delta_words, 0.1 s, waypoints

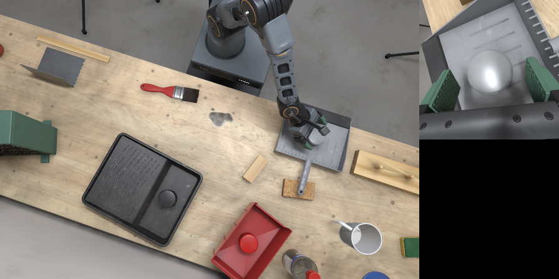R 369 1113 196, 62 68 -39, -53 0 -85, 94. Camera 1173, 0 99 16, 100 0 0

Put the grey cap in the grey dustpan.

R left 20 up 30 away 10 cw 1 tipright 1
